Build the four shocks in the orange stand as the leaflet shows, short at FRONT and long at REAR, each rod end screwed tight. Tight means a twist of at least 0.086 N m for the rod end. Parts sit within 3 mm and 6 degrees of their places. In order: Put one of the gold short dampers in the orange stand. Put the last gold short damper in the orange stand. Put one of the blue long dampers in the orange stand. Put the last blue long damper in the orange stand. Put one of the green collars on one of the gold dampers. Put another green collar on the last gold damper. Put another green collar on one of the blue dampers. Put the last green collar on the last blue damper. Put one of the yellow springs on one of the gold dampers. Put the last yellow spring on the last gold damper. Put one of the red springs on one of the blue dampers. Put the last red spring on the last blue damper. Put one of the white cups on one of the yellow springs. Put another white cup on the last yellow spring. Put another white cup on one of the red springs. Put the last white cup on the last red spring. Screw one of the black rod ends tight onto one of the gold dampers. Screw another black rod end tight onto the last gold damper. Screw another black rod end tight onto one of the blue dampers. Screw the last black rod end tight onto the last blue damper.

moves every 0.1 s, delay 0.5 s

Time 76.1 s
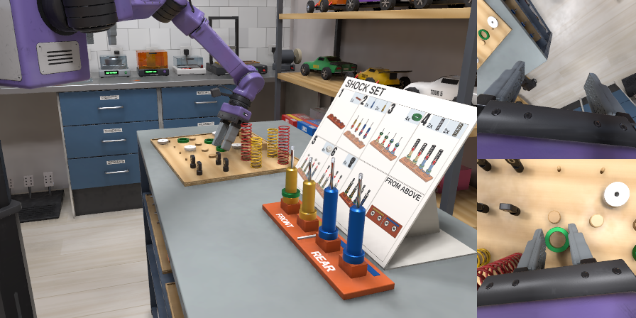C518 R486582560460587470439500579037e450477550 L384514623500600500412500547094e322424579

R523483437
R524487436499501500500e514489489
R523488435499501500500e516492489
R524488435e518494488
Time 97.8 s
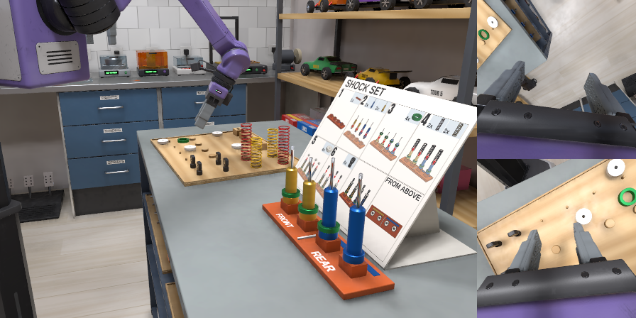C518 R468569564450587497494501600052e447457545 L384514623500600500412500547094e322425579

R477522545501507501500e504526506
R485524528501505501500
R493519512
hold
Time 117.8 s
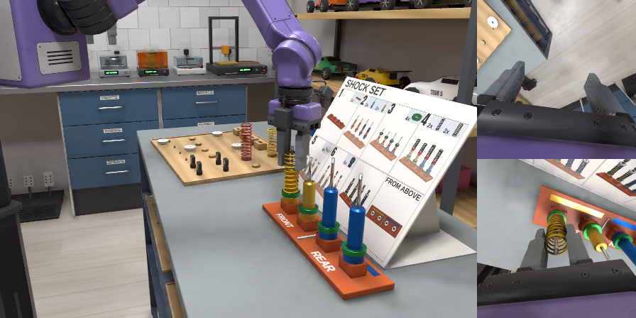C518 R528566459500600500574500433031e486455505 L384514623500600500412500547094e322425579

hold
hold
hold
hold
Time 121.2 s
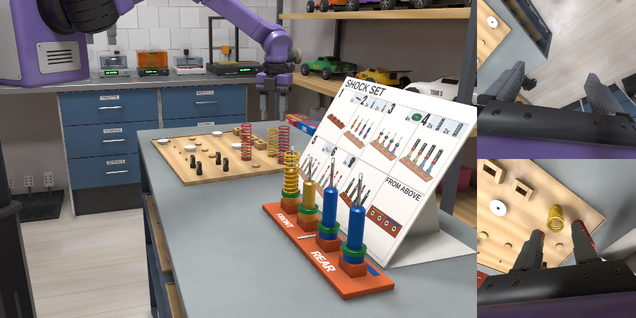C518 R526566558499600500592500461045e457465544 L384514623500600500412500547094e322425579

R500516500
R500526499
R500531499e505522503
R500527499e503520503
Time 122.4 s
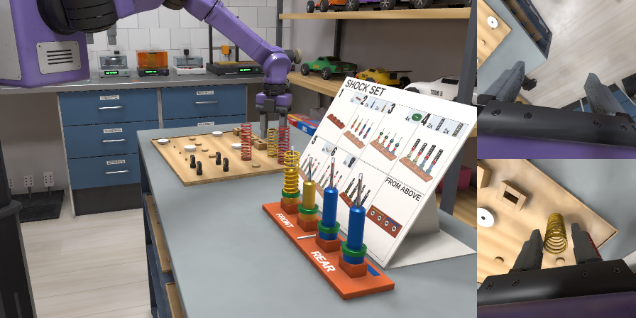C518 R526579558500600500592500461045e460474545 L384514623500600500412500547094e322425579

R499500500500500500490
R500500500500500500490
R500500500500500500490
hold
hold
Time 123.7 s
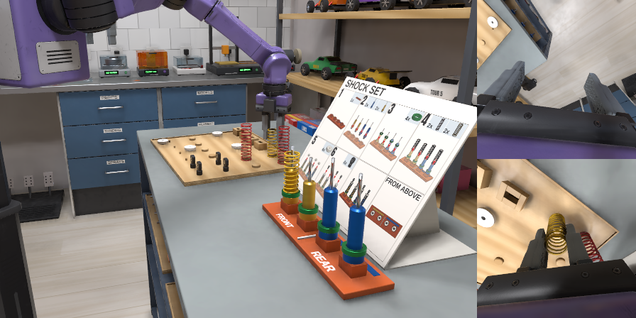C518 R526579558500600500592500461031e460474545 L384514623500600500412500547094e322425579

R501439487
R502446473
R503460455
R504474442500501500500
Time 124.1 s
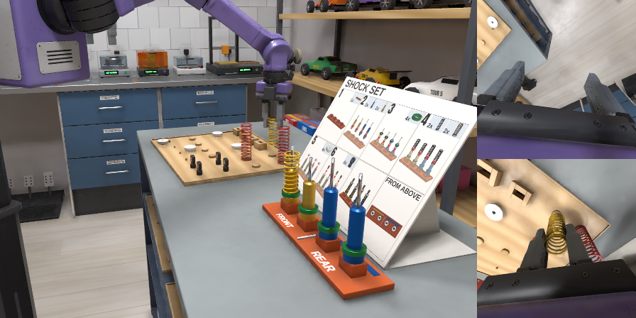C518 R526565558500600500592500461031e456465544 L384514623500600500412500547094e322425579

R504484435e504480485
R504488433499502500500e507484485
R504489433e510486484
R504489433e513486482
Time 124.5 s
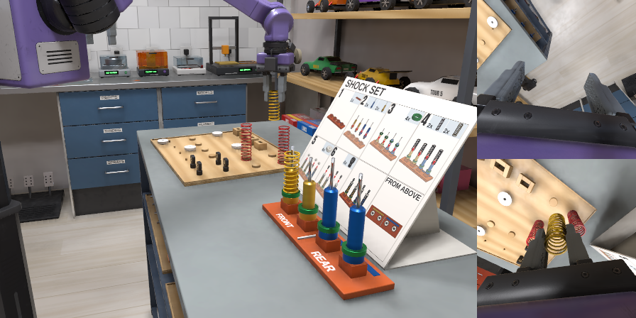C518 R526546551500600500592500461031e452453540 L384514623500600500412500547094e322425579

R504489433500501500500e515487481
R504489433e516489479
R504488433500502500500
R504489433
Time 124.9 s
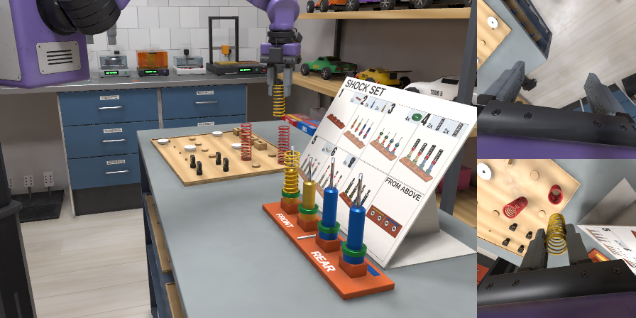C518 R528541528500600500592500460031e454446535 L384514623500600500412500547094e322425579

R504488434
R504489434499501500500
R505488433e521496473
R505489433499502500500e522498472
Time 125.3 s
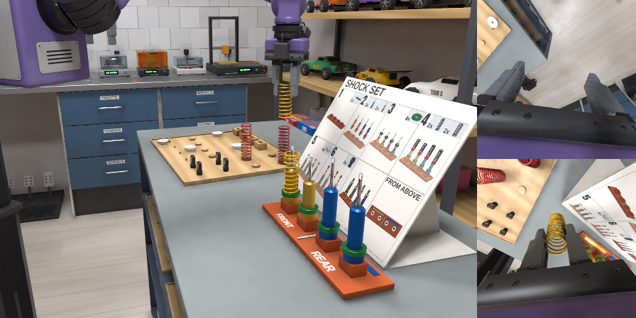C518 R530537505500600501591500459031e460441527 L384514623500600500412500547094e322425579

R505489433e522500470
R504489434e521500466
R504488434500501500500e520501464
R504491435
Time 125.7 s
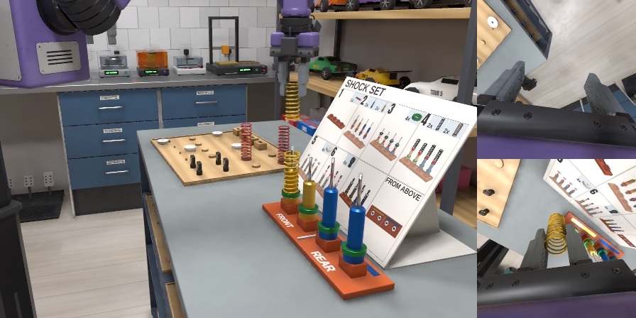C518 R531533482500600501590500457031e467438517 L384514623500600500412500547094e322425579

R504503441499501500500
R503518451499501500500
R502527469
R501528485
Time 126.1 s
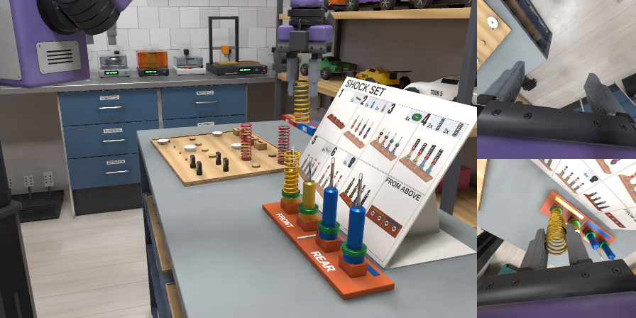C518 R533529459500600501590500456031e474438506 L384514623500600500412500547094e322425579

R501519497
hold
hold
R499500500
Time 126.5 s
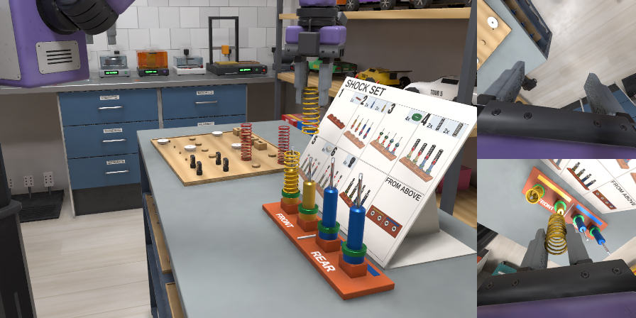C518 R534533441499600501589501455031e481442494 L384514623500600500412500547094e322425579

hold
R500502500
R500510500
R499521500
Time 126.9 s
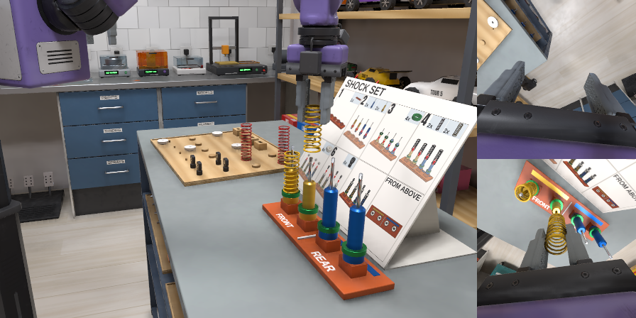C518 R534538440500600500589500455031e483444493 L384514623500600500412500547094e322425579

R499533500
R500539499
R500538500
R500532500e510517495
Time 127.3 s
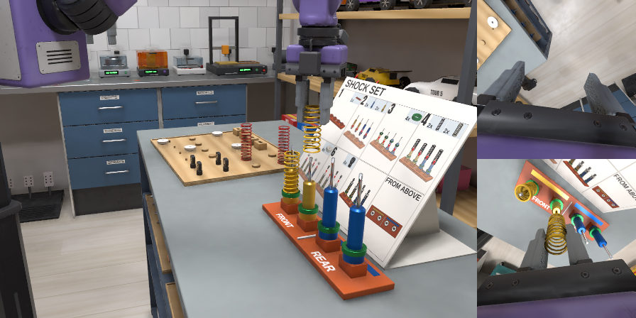C518 R534539440500600500589500455031e483444493 L384514623500600500412500547094e322425579

R500532500
R499535500
R499531500
R500523500
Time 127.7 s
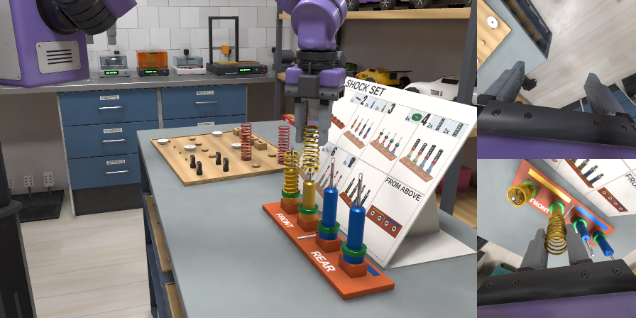C518 R534551440499600500589501455031e487449490 L384514623500600500412500547094e322425579

R500512500
hold
hold
hold
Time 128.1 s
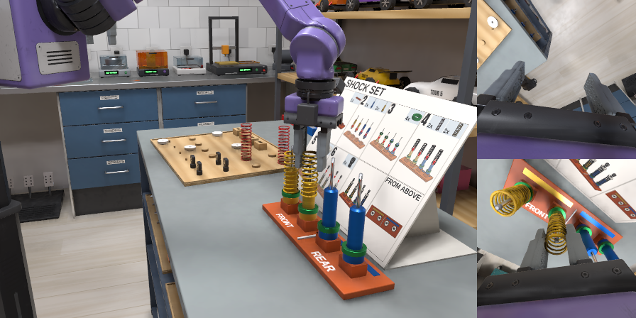C518 R534563440499600500589501455031e491455488 L384514623500600500412500547094e322425579

hold
R500500499500500500514
hold
R500500500
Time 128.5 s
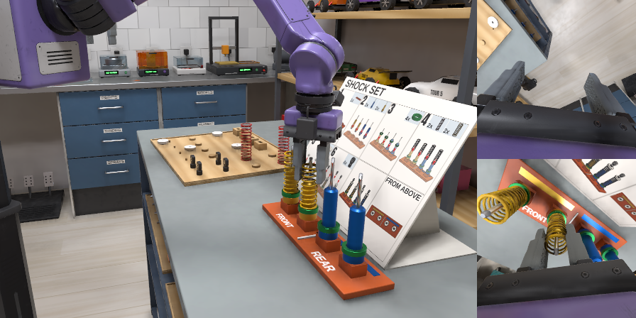C518 R534566440500600500589500455031e491457487 L384514623500600500412500547094e322425579

hold
hold
hold
R500490500
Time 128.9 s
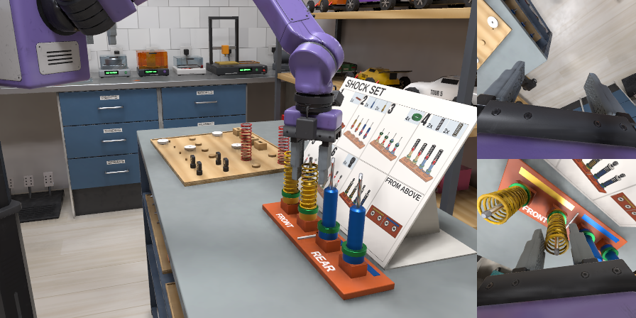C518 R534566439500600500589500455045e491457487 L384514623500600500412500547094e322425579

R500478500
R500459500
R499447504
R499447518500501500500
R498457535500502500500e479477533
R499476552500503501500e480485539
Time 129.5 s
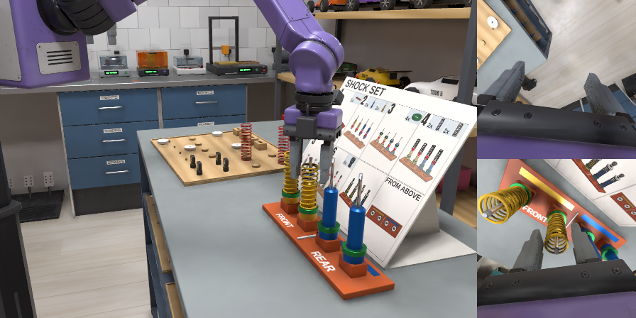C518 R534563439500600500589500455045e490455488 L384514623500600500412500547094e322425579

R499492562500503501500e482492541
R500503567500504501500e483496539
R499506568e482499537
R498507568501504500500e482501535
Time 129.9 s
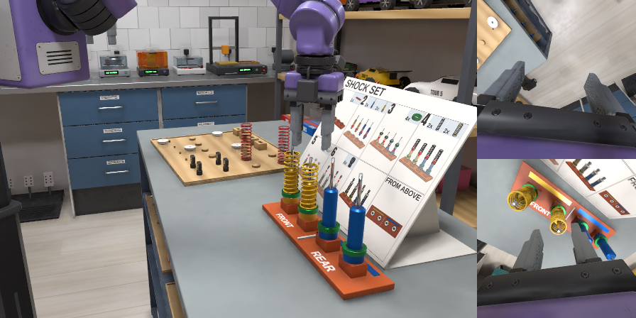C518 R534546444501600500589499454045e484446495 L384514623500600500412500547094e322425579

R498506568501504500500
R498506568501504500500
R499506568500503500500
R499507568500503500500
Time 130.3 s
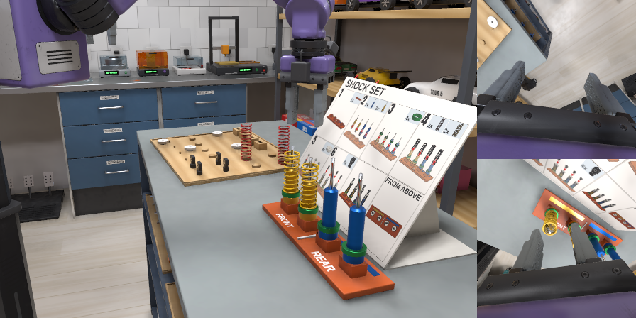C518 R534545466500600499587500450045e478444509 L384514623500600500412500547094e322424579

R499507568500503500500e482510528
R499507567501503500500e483512527
R499506567501503500500
R499506568501504500500
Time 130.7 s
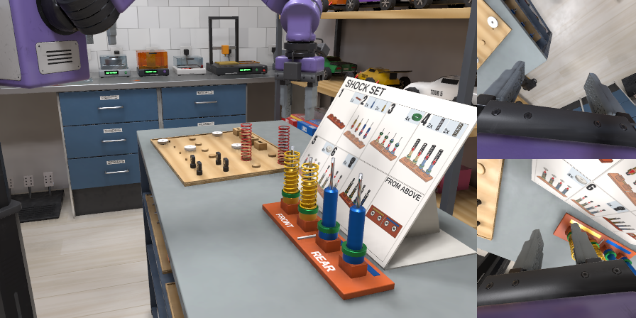C518 R533547490500600500584500446045e471445520 L384514623500600500412500547094e322425579

R499507568501504500500
R499512564500504500500
R499518557
R499524540500502500500e500523513
